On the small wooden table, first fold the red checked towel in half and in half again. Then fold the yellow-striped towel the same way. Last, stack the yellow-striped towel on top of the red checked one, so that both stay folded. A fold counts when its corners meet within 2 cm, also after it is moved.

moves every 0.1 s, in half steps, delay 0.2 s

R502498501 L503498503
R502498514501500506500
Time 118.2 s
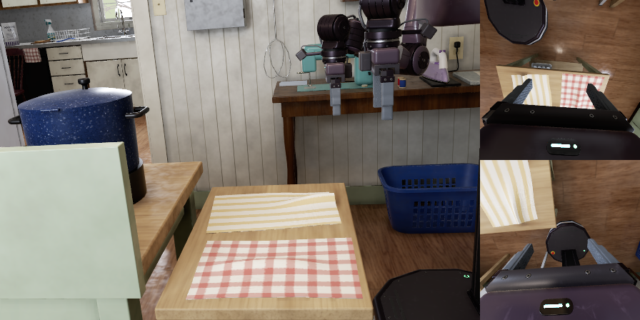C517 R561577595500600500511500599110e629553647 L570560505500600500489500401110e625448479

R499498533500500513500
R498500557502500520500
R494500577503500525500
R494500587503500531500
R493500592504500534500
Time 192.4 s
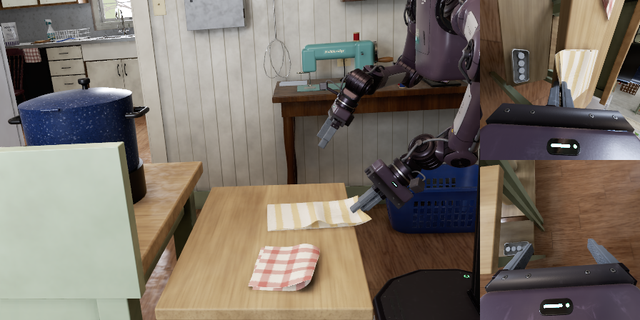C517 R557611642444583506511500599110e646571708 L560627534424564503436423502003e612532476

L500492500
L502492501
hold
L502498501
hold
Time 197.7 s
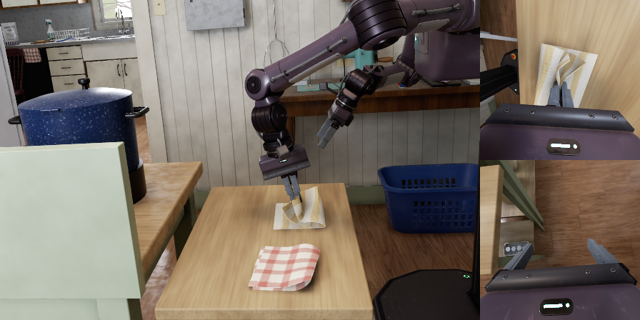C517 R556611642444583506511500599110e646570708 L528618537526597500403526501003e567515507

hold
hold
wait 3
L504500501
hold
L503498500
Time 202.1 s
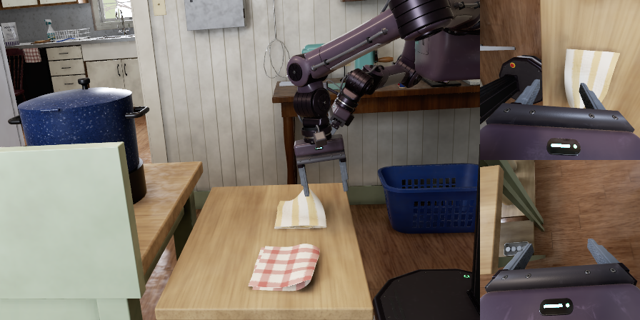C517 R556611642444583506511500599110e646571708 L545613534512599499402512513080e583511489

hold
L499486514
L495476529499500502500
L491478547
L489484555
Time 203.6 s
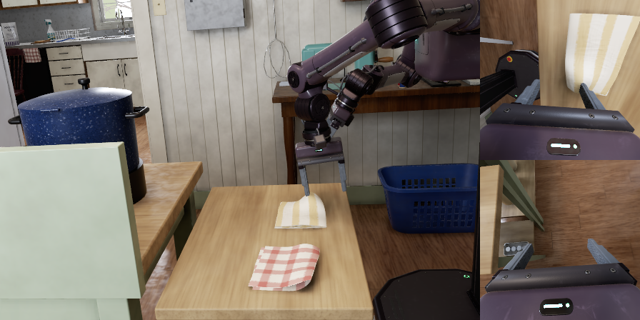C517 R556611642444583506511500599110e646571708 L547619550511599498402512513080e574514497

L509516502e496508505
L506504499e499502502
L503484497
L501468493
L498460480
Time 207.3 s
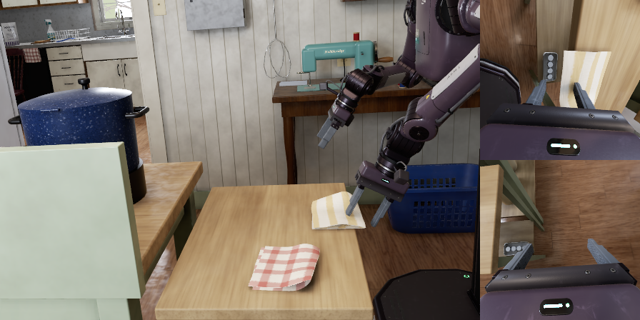C517 R557612642444583506511500599110e646571707 L563630531451587505413451510051e621518472

L493504499503500528489e475532508
Re500498500 L490500500502500530500
L496502499503500525484e480544512
L493494499502500517500
L496492499499500504491
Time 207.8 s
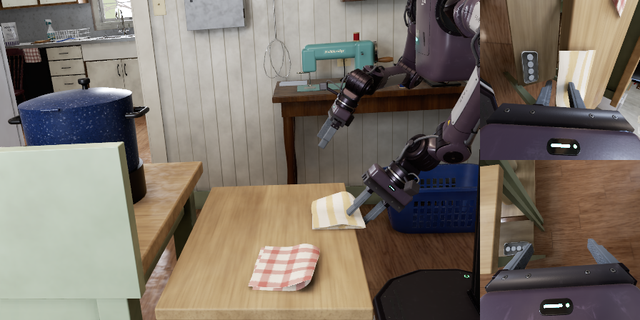C517 R557612642444583506511500599110e646572707 L560629531429570508430429508031e615525474

L492486501500500500492
L492486501500500497495
L490484500500498500495
L494490501
L499492502
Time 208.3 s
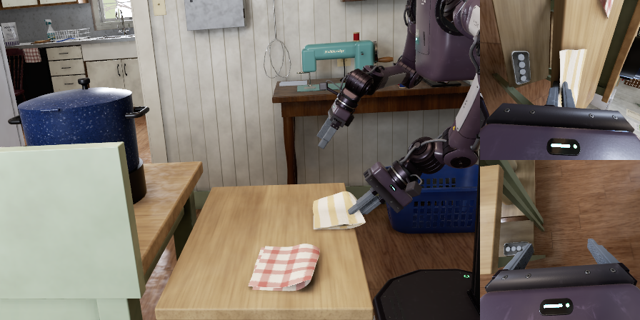C517 R557611642444583506511500599110e646572707 L558626531424564508436423508005e616526474

L500492503
L502494501
L502496501500500500490
hold
hold
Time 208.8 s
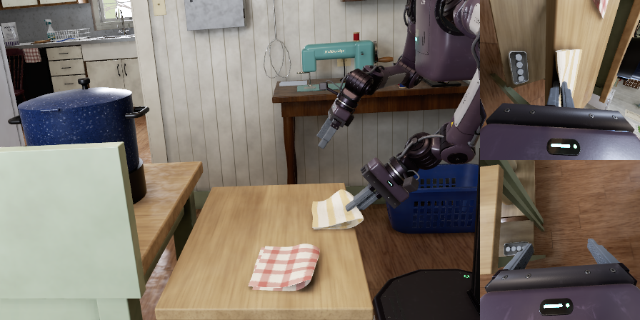C517 R556612642444583506511500599110e646572707 L557624531424564508436423507004e617525473

L502498501
L494482501
L483462499
L475442490
L468430479
L465426467
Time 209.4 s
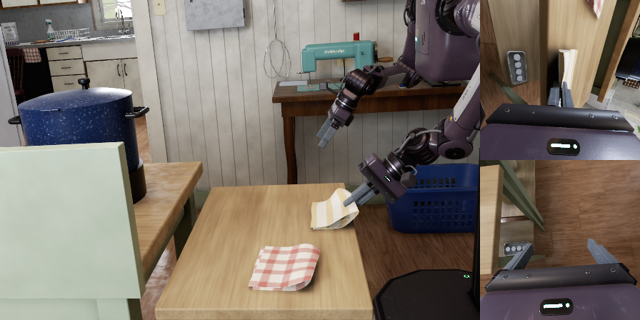C517 R556611642444583506511500599110e646571707 L555620531424564508436423507004e619522473

L461426459
L455434451500504500500
L447446447501506498500
L440462444501508498500
L433474443500510500500
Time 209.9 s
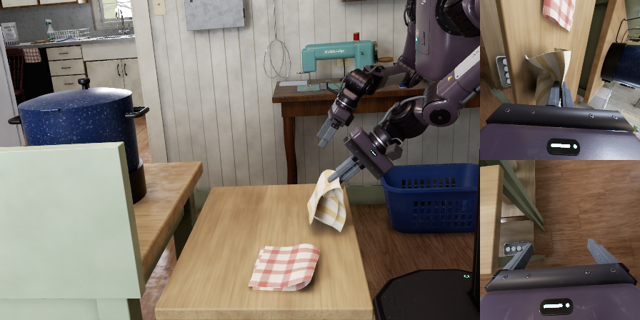C517 R557611642444583506511500599110e646571707 L544601521424564509436423508004e636506472

L430482444500512500500
L430486444500510500500
L429490441500506500500
L429494441500504500500
L429498441
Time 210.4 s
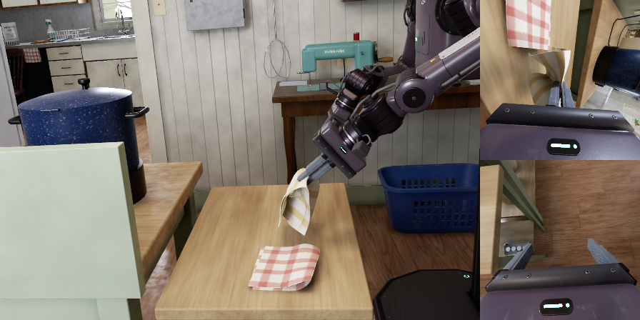C517 R556612642444583506511500599110e646572707 L525595505426565516436424513004e636507472

L431500439
L432500438499500502500
L432500438
L438502446
L447500455
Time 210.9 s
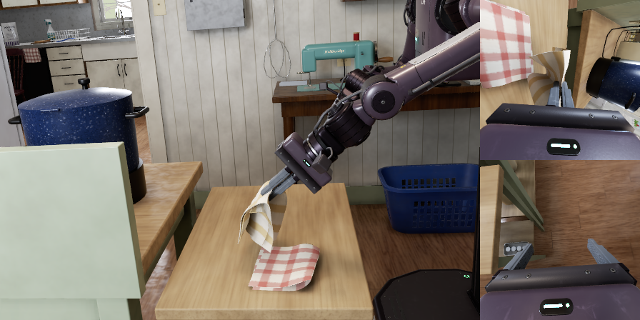C517 R556611642444583506511500599110e646571707 L505595488426565518437424514004e624514472

L460500463
L473498473
L487496487
L497496497
hold
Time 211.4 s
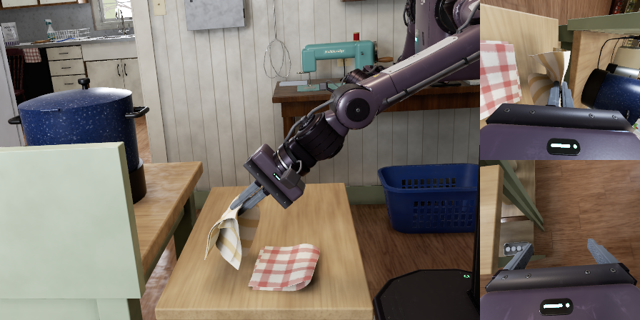C517 R556612642444583506511500599110e646571708 L491596476426565518437424514004e613520474

hold
hold
hold
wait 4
L489494504
L477492507
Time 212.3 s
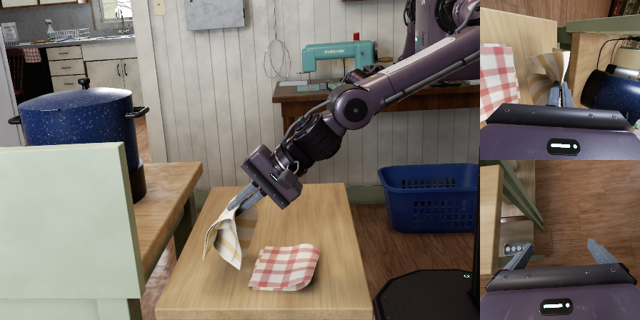C517 R556611642444583506511500599110e646571708 L491595475426565518437424514004e612520474

L463492511e460508512
L456494511499500502500
L463504508
L482524503499498502500
L508534499
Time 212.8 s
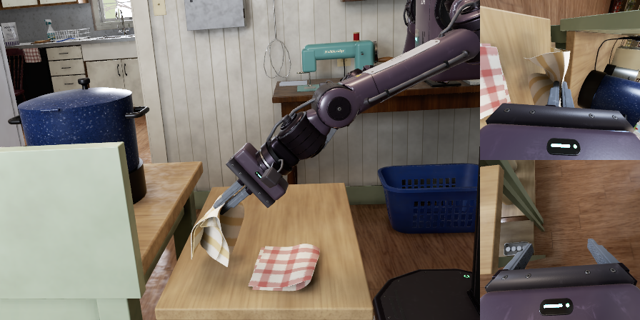C517 R556611642444583506511500599110e646571708 L483594477426565518437424514004e605522476

L532536495
L545534495
L549532493
L552530493
L552526493
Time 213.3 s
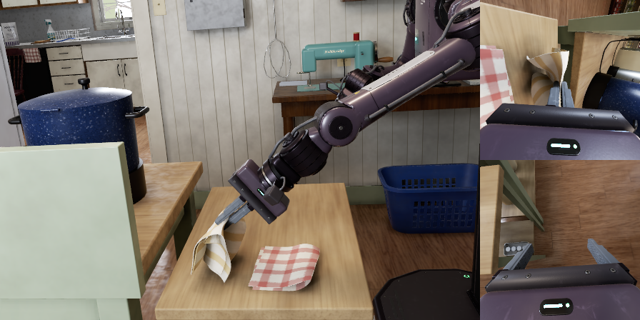C517 R556611642444583506511500599110e646571708 L485603476425564517437423514004e605524477

L553520491
L556516491
L557512492
L557510492
L559508491
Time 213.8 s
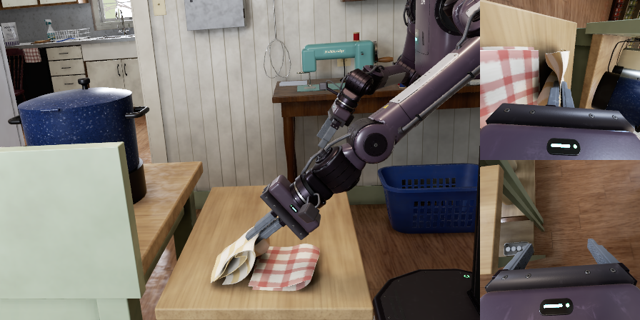C517 R556611642444583506511500599110e646571708 L500611474425564517437423514004e613521474

L556510491
L552514493
L542514495
L532512495
L524508496
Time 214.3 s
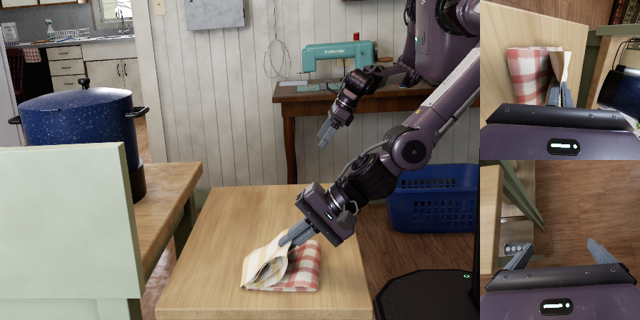C517 R556611642444583506511500599110e646571708 L515614471425564517437423514004e621517472

L514504498
hold
hold
hold
L489494504499500494500
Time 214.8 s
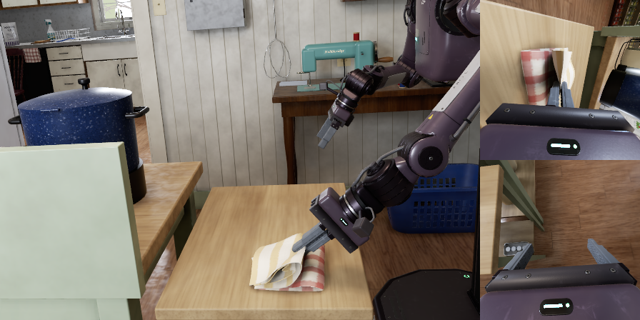C517 R556612642444583506511500599110e646571708 L520617470425564517437423514004e622516472

L477490507498500490500
L464484510497502485500
L460480509495500481500
L461476507493500474500
L467476507491500467500
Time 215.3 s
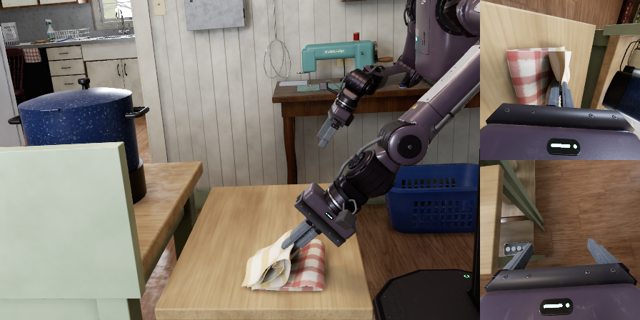C517 R556611642444583506511500599110e646571708 L513615471431571516431429516004e620517472

L467472507492500463500
L465468508492500463500
L464466510492500463500e402514539
L464466510490500464500e383502553
L470466509492500465500
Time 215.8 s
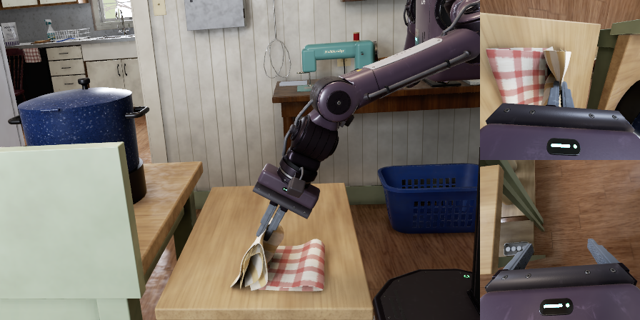C517 R556612642444583506511500599110e646571708 L503608473456589510413455520004e607522476

L480474509492500465500
L488480506493500474500
L492482504494500485500
L496484502496500492500
L501496506499498492500e452492559
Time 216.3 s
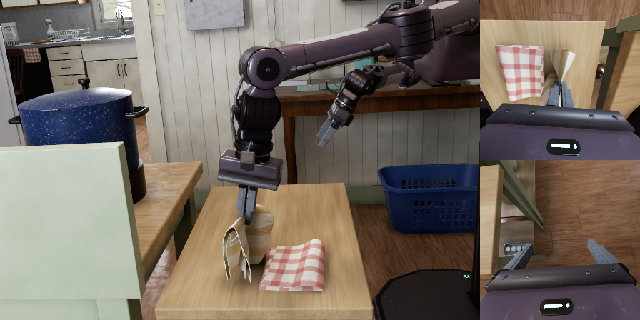C517 R556612642444583506511500599110e646571708 L496601475483598505404483522003e578520493

L501500506500498490500e448492571
L492480501496500492500
L486466502492500494500
L491468505493500492500e479502542
L503482503498500493500e488506524
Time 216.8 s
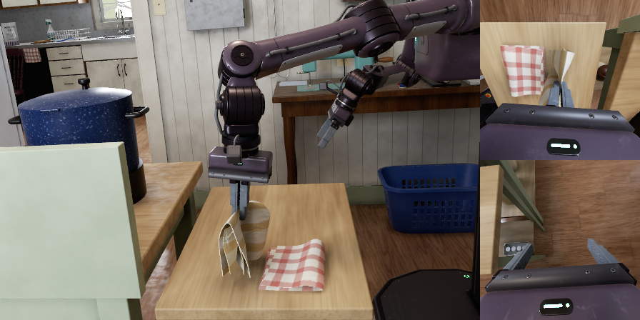C517 R556611642444583506511500599110e646571708 L493598475491600503403490522003e566518510

L509492502
L509500502500500497500
hold
L505498504
hold
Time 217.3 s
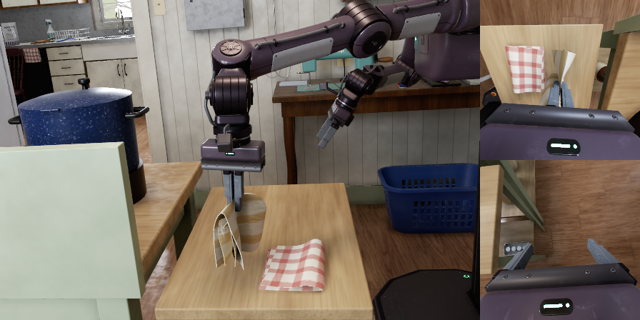C517 R556611642444583506511500599110e646570708 L492595475495600501403495522003e563518516

hold
hold
hold
hold
hold
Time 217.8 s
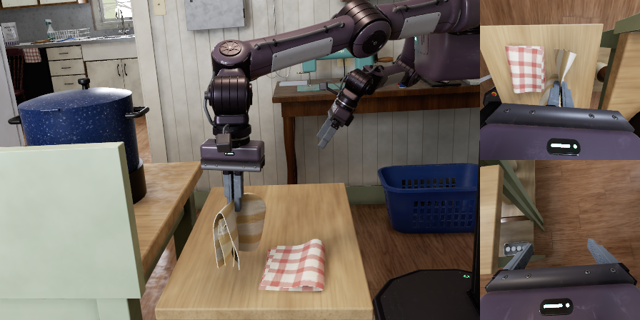C517 R556611642444583506511500599110e646570708 L492595475495600501403495522003e563518516

hold
hold
hold
hold
hold
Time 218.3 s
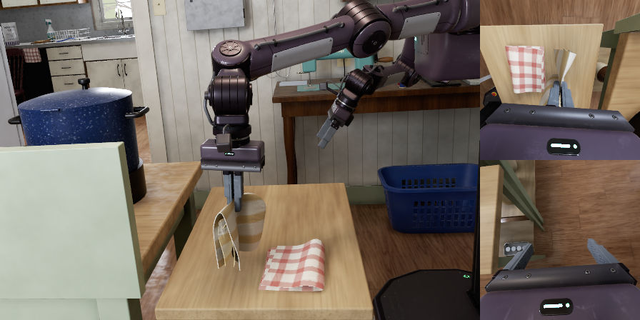C517 R556611642444583506511500599110e646570708 L492595475495600501403495522003e563518516

hold
hold
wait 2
L509496515e501490496
L514500527497498500500e511476480
L521500537496498499500
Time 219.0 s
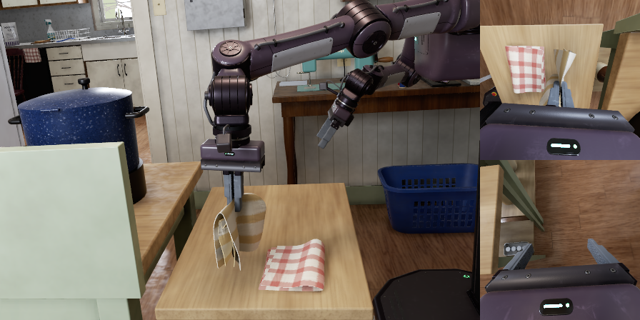C517 R556611642444583506511500599110e646570708 L492595475495600501403495522003e563518516

L524494547496498499500
L522490549494498501500
L523492552493498502500
L527496568493498502500
L532498585492496501500e522486476
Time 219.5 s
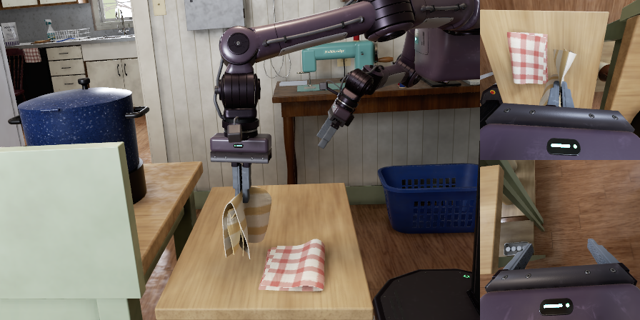C517 R556611642444583506511500599110e646571708 L496594486495600496402495520003e571511502

L537498591490496500500e513476490
L539498592490496500500e502480501
L539498592492496501500e497482507
L537496591492496501500e488476518
L538498590490496500500e479476529
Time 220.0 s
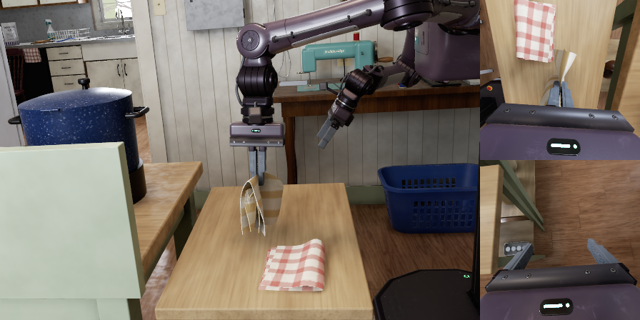C517 R556611642444583506511500599110e646571708 L505594509493599487402495517003e577506495

L537498591489496501500e470478540
L537498591489494501500e470474547
L537496588492494501500e466476555
L533496580492496501500e469480555
L531498571492496501500e471476559
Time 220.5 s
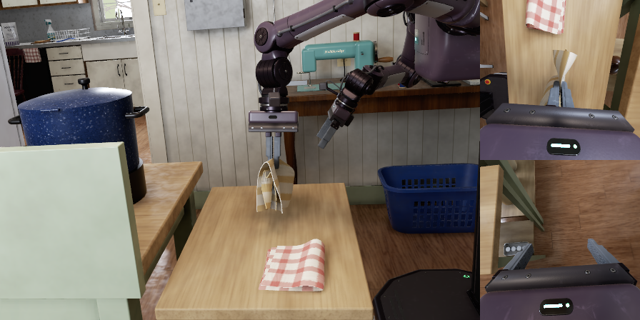C517 R556612642444583506511500599110e646571708 L515594533492597477401495513003e572499503

L523498554e478482549
L516498541497498500500e485484542
L511500522e490490528
hold
L503498500
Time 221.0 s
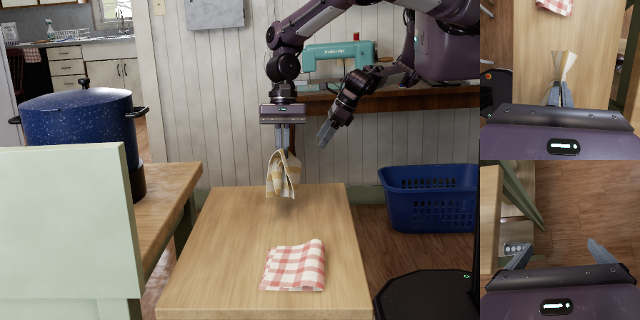C517 R556612642444583506511500599110e646571708 L521594549492596472401495511003e566494516

hold
hold
hold
hold
hold
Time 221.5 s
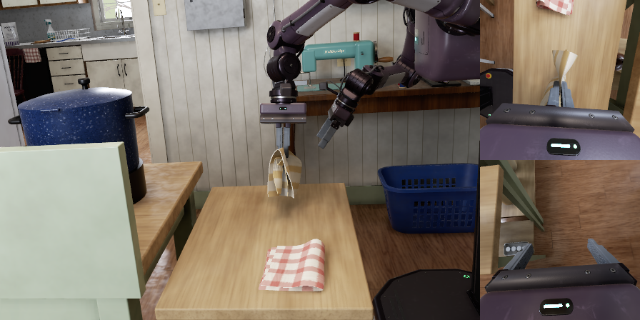C517 R556612642444583506511500599110e646571708 L521594549492596472401495511003e565493517

hold
L506510492499500502500
L510522485499498507500
L513530474500498513500
L515530466500500516500
L517528457502500522500
L516524451504500527500
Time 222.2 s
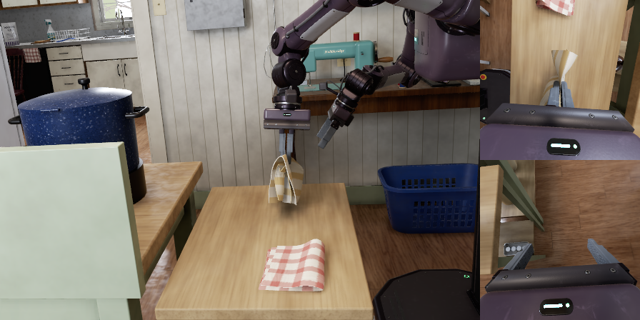C517 R556612642444583506511500599110e646571708 L522598546488595471401490510003e566495514

L519520454505502532500e547532425
L522518463507502533500e557546420
L527516473507502533500e563550425
L529514480508502535500e572548429
L532516485509504533500e589550430
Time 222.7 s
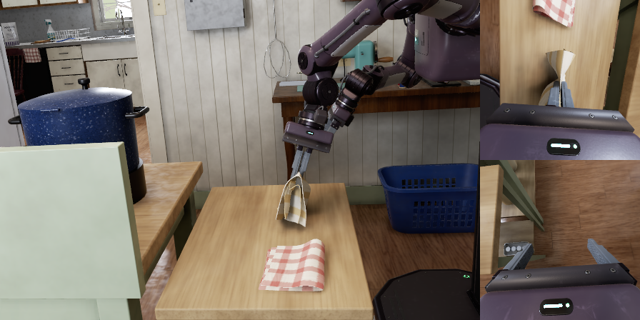C517 R556612642444583506511500599110e646571708 L527605534464590475407465510003e578502495

L533518488511506532500e610552429
L533516491512506527500e617542440
L531514494512506520500e607532460
L530514498512508517500
L532520498512510517500
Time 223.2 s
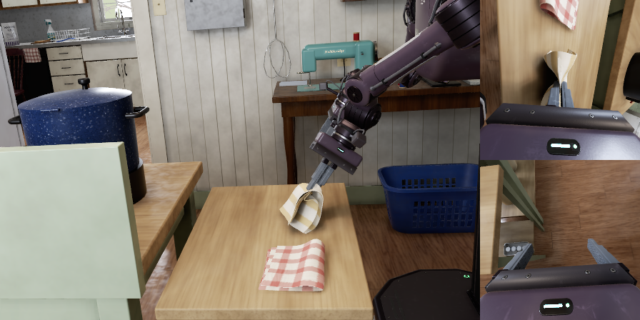C517 R556611642444583506511500599110e646571708 L535610530439578485421439508003e604515477

L537524496513512518500
L541530494513516518500
L545534495515516517500
L545530495511512512500
L542524495
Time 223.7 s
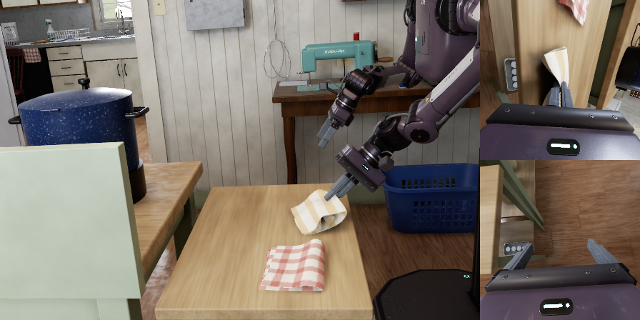C517 R556611642444583506511500599110e646572707 L545617529427569500432427507002e619519472

L537518499502502501500
L528514500e497508503
Re500498500 L518508499e502508501
hold
hold
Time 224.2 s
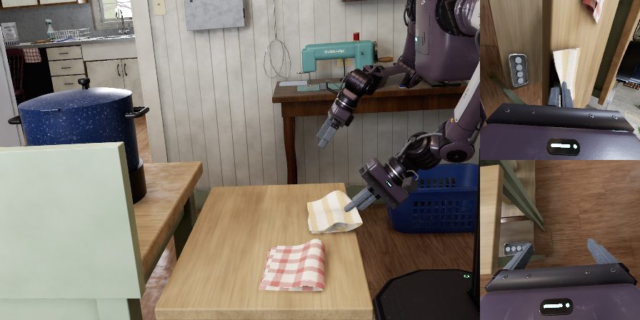C517 R556612642444583506511500599110e646572707 L555623527424565508436424507002e618521473

hold
hold
L507502501500500500540
L512506502502500501540
L516510500502500501540
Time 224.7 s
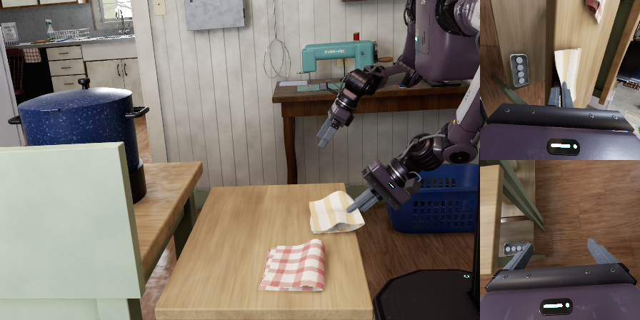C517 R556612642444583506511500599110e646571708 L556624527424565508436424507002e618522473

L518512499500500500540
L520512498498500499540
L518508499500500500527
L517498501
L517486498
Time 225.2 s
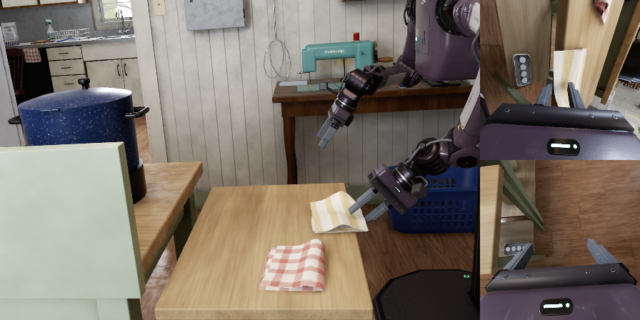C517 R556611642444583506511500599110e646571708 L560627527424565508436424507038e616524473

L515472491498500493500
L511462486498500486500
L501450473498500480500
L494446459499502476500
L491458460498502470500
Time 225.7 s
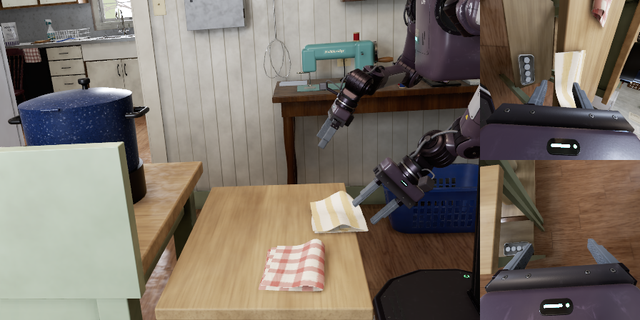C517 R556612642444583506511500599110e646571708 L564622525427568508432427507050e625517472

L489476466496502466500
L483488466495504465500
L480492464493504464500
L475492457493504464500
L469490449493502464500
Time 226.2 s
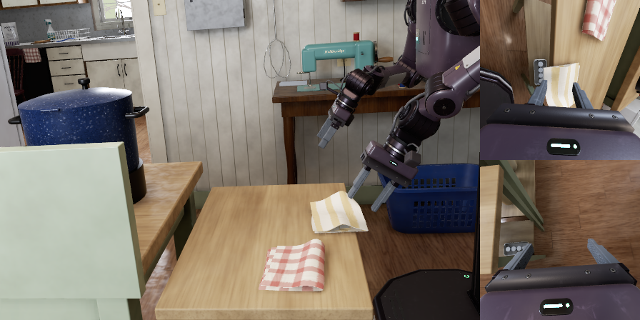C517 R556611642444583506511500599110e646571707 L560613514449586507415448510050e643506473

L466490450495502465500
L468490454495504465500
L474494462494504462500
L479496468495504465500
L476504460494504469500
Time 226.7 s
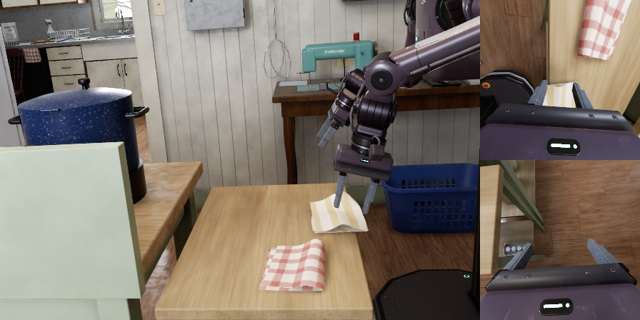C517 R556611642444583506511500599110e646571708 L551610501479598503403479514050e628512471

L467510448496502473500
L464518446498500480500
L469528449498502486500
L480528461496502489500
L486522473495500493500
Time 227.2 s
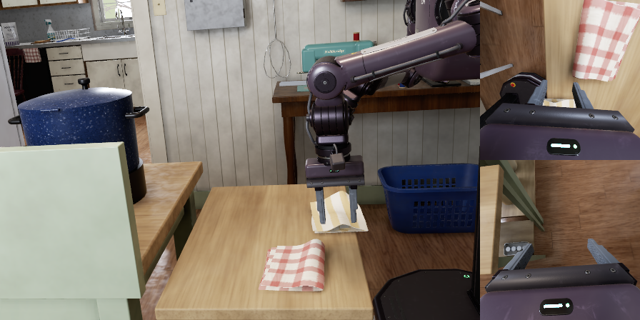C517 R556612642444583506511500599110e646571708 L542612489506600500402506516050e606520476

L490520487497500497500
L493520497
L492518501
L490516502
L492512504500500500500
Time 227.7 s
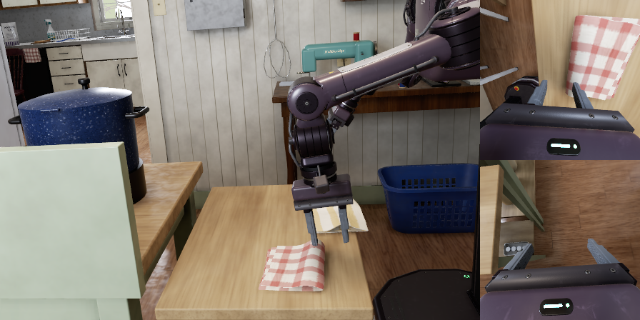C517 R556611642444583506511500599110e646571708 L538619482512599498402512517050e598524480

L495508503
L493506502e485498509
L493506502
L495504503
hold
